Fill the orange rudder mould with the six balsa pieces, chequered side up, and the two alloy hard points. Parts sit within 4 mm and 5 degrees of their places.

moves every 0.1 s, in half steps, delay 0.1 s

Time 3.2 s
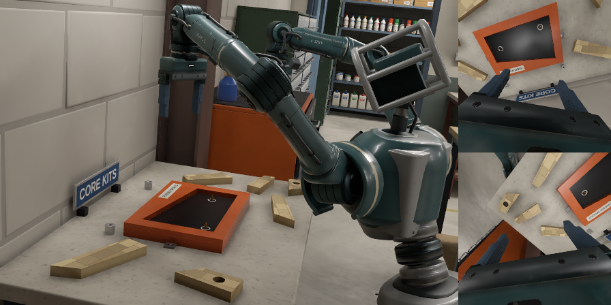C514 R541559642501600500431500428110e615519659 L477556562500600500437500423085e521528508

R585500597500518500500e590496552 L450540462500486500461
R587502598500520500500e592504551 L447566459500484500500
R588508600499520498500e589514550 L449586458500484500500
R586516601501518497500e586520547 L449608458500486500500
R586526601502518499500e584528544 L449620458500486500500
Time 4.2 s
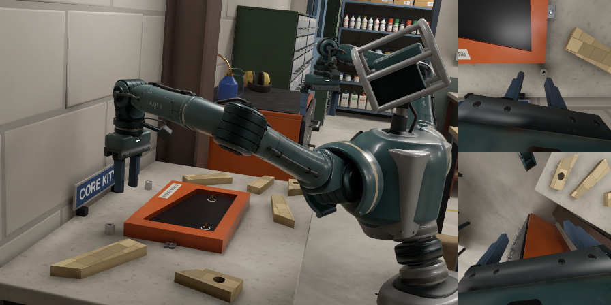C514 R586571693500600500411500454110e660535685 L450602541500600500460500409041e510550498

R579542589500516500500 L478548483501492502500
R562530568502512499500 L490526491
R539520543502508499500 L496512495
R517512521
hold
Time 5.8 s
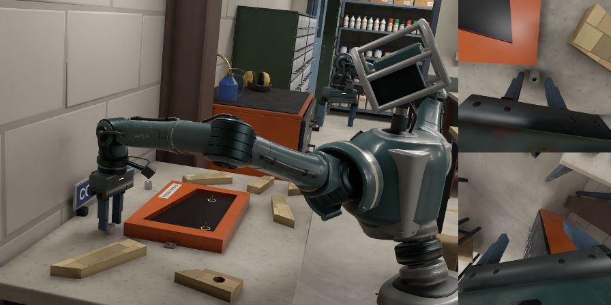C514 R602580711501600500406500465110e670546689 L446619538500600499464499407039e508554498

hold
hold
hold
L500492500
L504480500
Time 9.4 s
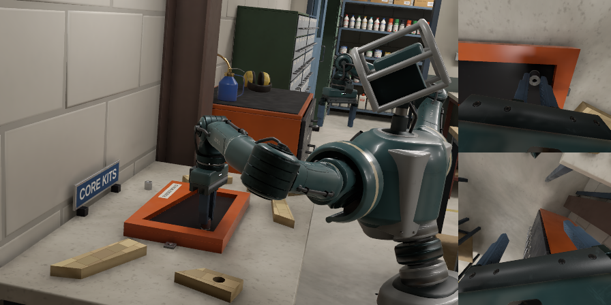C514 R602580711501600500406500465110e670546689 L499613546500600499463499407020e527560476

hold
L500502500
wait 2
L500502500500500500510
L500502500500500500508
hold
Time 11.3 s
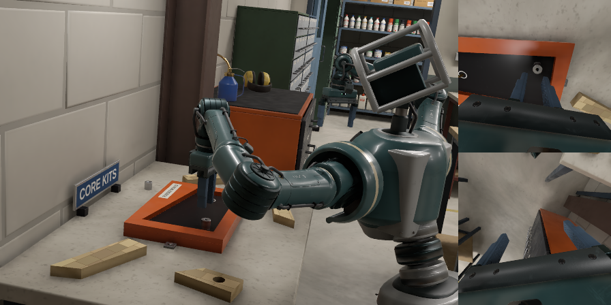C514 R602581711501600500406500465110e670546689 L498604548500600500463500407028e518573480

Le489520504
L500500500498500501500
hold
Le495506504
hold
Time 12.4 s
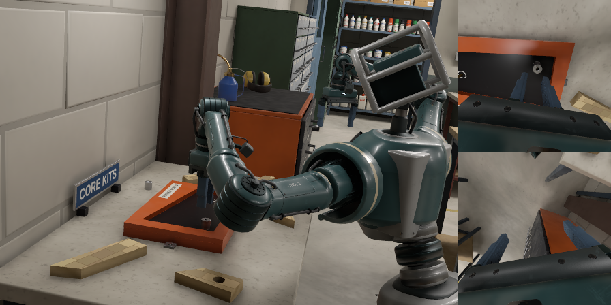C514 R602580711501600500406500465110e670546689 L498604548500600499463499407028e516577481

Le499498498
Le497500499
Le497502499
Le497502499
Le497502499
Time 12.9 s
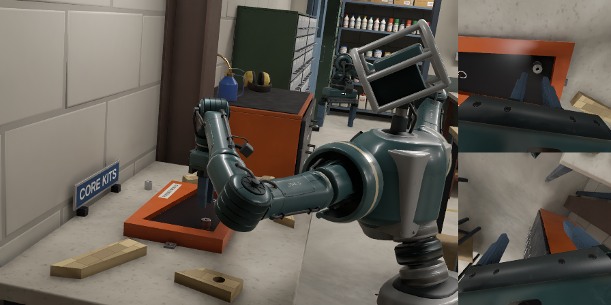C514 R602580711501600500406500465110e670546689 L498604548500600499463499407028e516577481

Le499500498
Le499500498
Le499500498
Le497500499
L498500505500500500513
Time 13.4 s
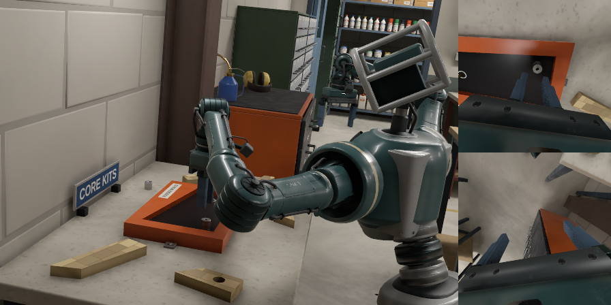C514 R602580711501600500406500465110e670546689 L498604548500600499463499407028e516577481

Re499500498 L482492531500498500500e474490526
Re501498502 L465486562500496500500e456464550
L442486597501494502500e439442579
L422488627497490503500e425422608
L404484647495488504500
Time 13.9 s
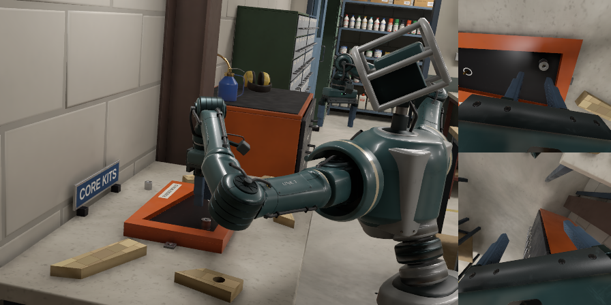C514 R602581711501600500406500465110e670546689 L495604555503600502463503407041e510577489

L394484653492484507500
L399494644493484509500
L422508618498490505500
L441522599503494501500e474484601
L440522602503494501500e481484607
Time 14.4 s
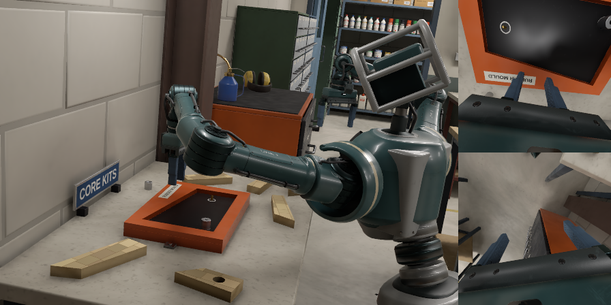C514 R602581711501600500406500465110e670546689 L476603585501600498472499404041e498562515

L441524604501494502500
L440526602501494502500
L441524599502494499500
L446522595502494499500
L459518575
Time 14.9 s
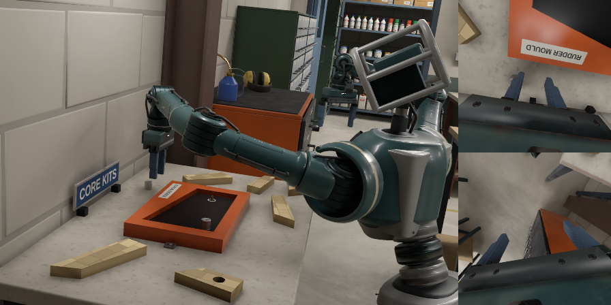C514 R602580711501600500406500465110e670546689 L460609611500600499477499403041e495561546

L473514550501498502500
L486508523
L495506509
hold
hold
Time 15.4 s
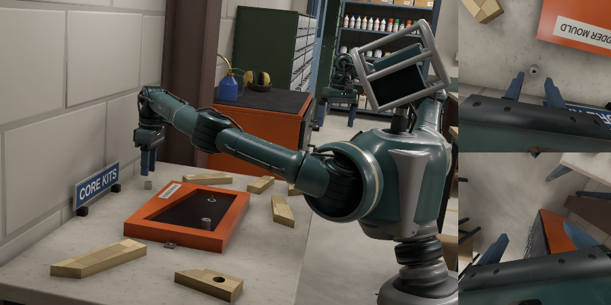C514 R602580711501600500406500465110e670546689 L454611622500600499479499402041e498564563

hold
L502508499
L504516500499498498500
L504530500
L504540500501500497500
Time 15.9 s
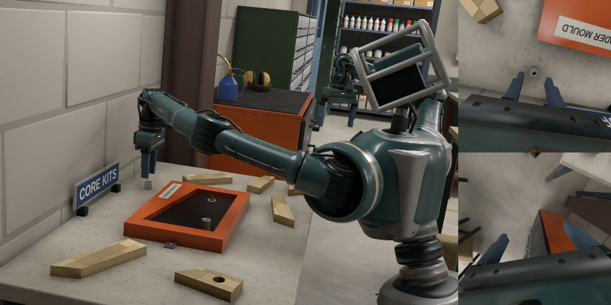C514 R602580711501600500406500465110e670546689 L454613622501600499480499402041e498565562

L504534499e496508489
L502520499500500500473
L500508500
hold
L500502500
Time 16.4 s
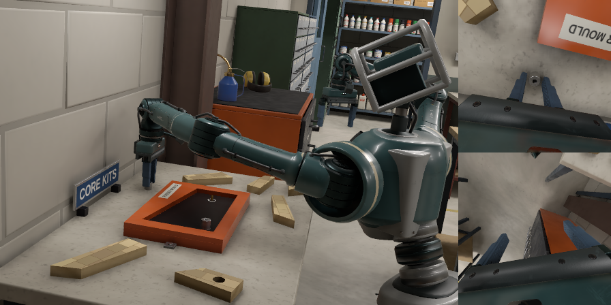C514 R602580711501600500406500465110e670546689 L455620622501600499480499402022e497567561

hold
hold
hold
L500492500
L505480496
L526452485
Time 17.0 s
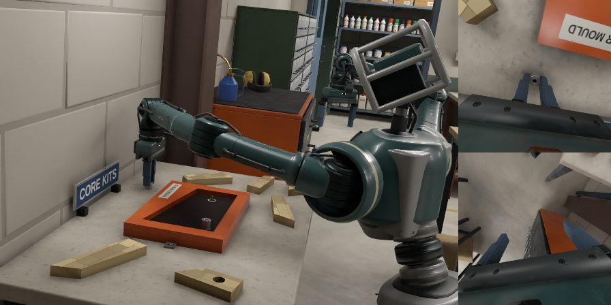C514 R602581711501600500406500465110e670546689 L455619622501600499480499402021e497567561

L551430471
L578428453
L600444442e496464400
L612466435e500476399
L618486433e503490406
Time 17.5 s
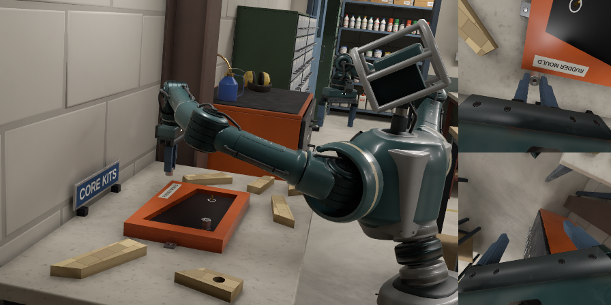C514 R602580711501600500406500465110e670546689 L473604612500600500480500402021e496559544

Re500492496 L615506432e504502414
L610516436e506506429
L586522450
L558526468
L530522484
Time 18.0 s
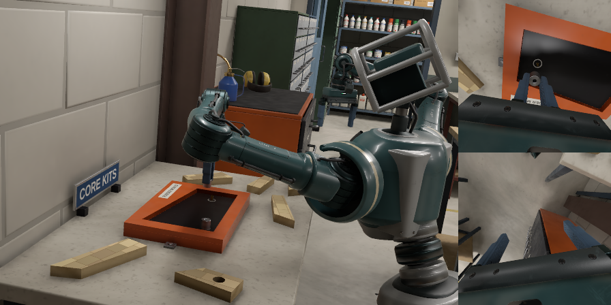C514 R602580711501600500406500465110e670545688 L499607597500600499480499402021e497559522

L510514494
hold
hold
hold
L501502502
L501506502
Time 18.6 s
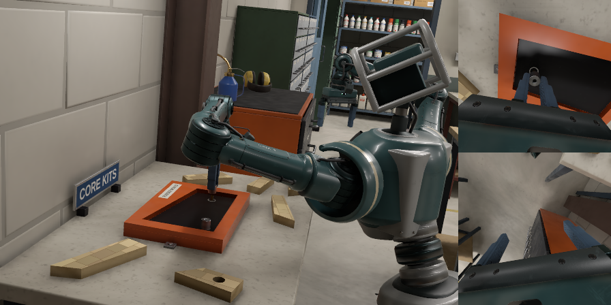C514 R602580711501600500406500465110e670545688 L501609596501600499480499402021e497560522

L501508502
L501510502
L501510502
L500508500
L500508500
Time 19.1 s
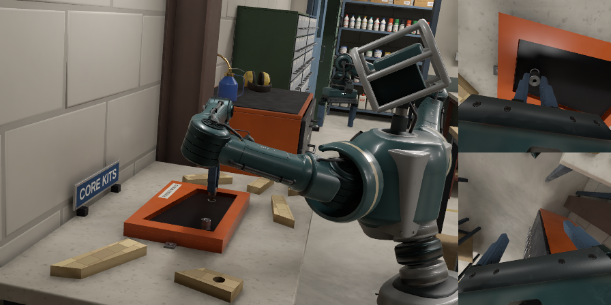C514 R602580711501600500406500465110e670545688 L501611597500600499480499402021e496561522

L500508500
L502508499
L501508497
L499508498
L500508500
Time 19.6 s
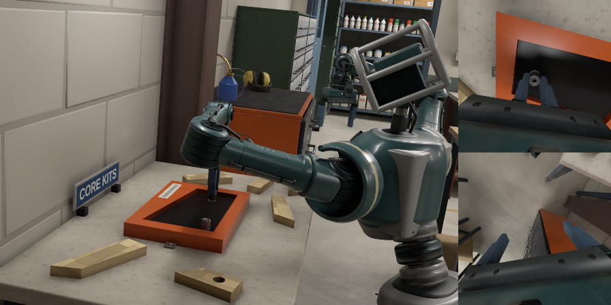C514 R602580711501600500406500465110e670545688 L501613596500600499480499402021e496562522

L500506500
hold
hold
hold
L500500500500500500510
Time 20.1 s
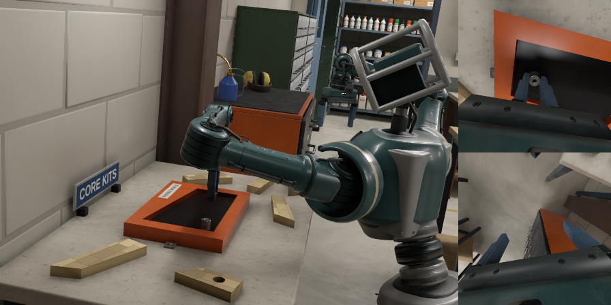C514 R602580711501600500406500465110e670545688 L501614596500600499480499402021e496562522

L500500500500500500508
hold
hold
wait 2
L500490500
L499478498
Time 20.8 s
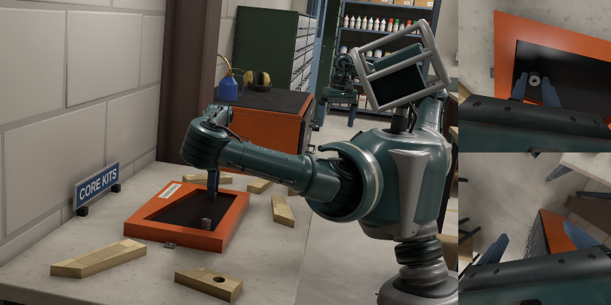C514 R602580711501600500406500465110e670545688 L501614596500600499480499402029e496562522

L501456491
L501442476500502500540
L503448443500504500540
L505468412500506500540e525508417
L506488387500506500533
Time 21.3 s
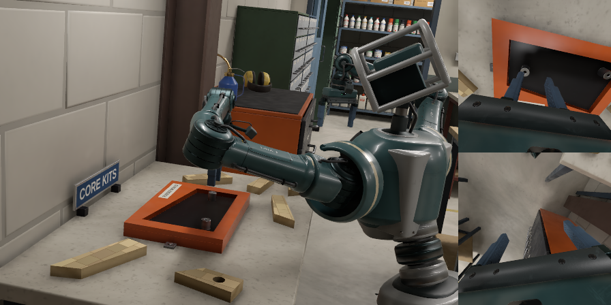C514 R602581711501600500406500465110e670545688 L501602585500600500477500403051e499561512

L508498376500508500500
L508504371498508501500
L509504378498508501500
L507504411
L504504445497504499500
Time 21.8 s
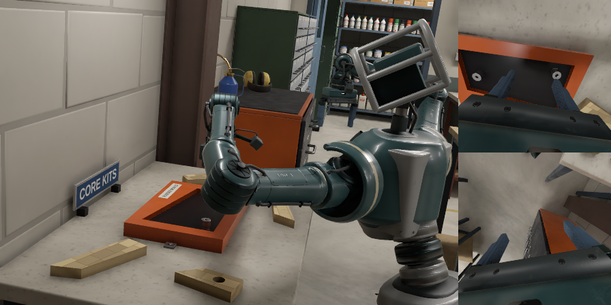C514 R602580711500600500406500465110e670545688 L504602555500600500471500404075e512575486

L501504465
L502504469500502500500
L502504469500502500500
L502504469
L501504470500502500500
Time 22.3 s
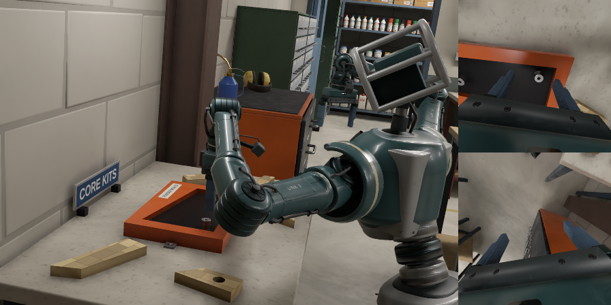C514 R602580711501600500406500465110e670545688 L504603547500600500469500405075e517579481

Re498500501 L502504467500502500500e527512476
L503508438500504500500e557510455
L507514400498506501500e602510431
L508518376500508500500e634500426
L508520371500508500500e651482435
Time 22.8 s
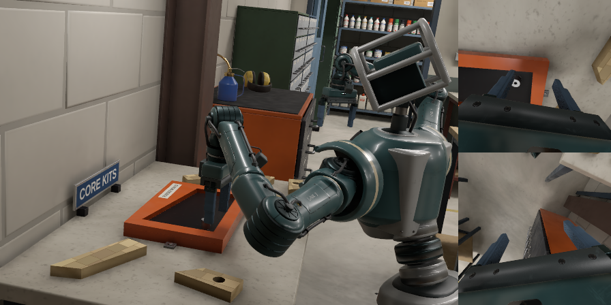C514 R602581711501600500406500465110e670545688 L506606526501600500465500406075e538583467

L507518372500508500500e652464456
L508518371498508501500e648450472
L507514374498508501500e623460489
L505512379499508503500
L503510406498508501500
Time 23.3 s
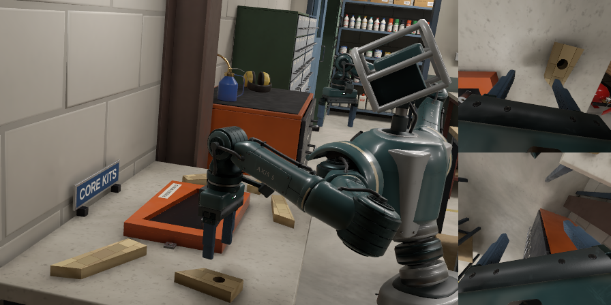C514 R602581711500600500406500465110e670545688 L508610493500600500459500409075e572574460

L502508436
L502504469
hold
L500502500
hold
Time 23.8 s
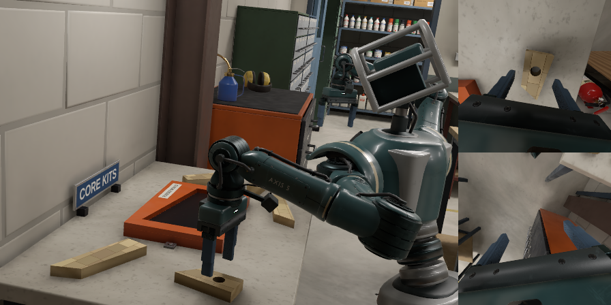C514 R602580711501600500406500465110e670545688 L508611485500600499457499410075e576575460

hold
hold
L502504499
L502512499
L501526497
L501534497502500499500
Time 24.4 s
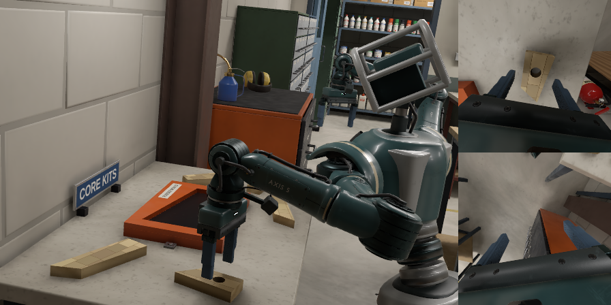C514 R602580711501600500406500465110e670545688 L508614484501600499457499410075e577576460

L501530497
L500518500501500502473
L500508500
L500504500500500500500
hold
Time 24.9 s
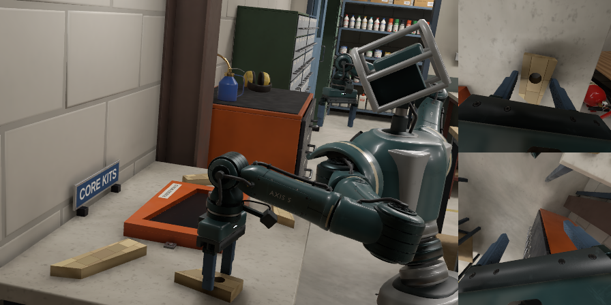C514 R602580711501600500406500465110e670545688 L509619484500600500457500410059e579577460

hold
hold
L501492502e496508500
L500480506500504500500e491504499
L496454527500518500500
L491432553500534500500e459466499
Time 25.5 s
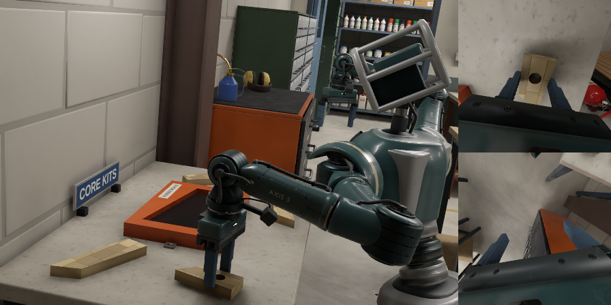C514 R602580711501600500407500465110e670545688 L509616485501600500455500411053e576577460

L489430584500554500500e445446503
L486440609500568500500e431426511
L483464623500576500500e414438516
L483488628501580497500e401454521
L483502628501580497500e384482528
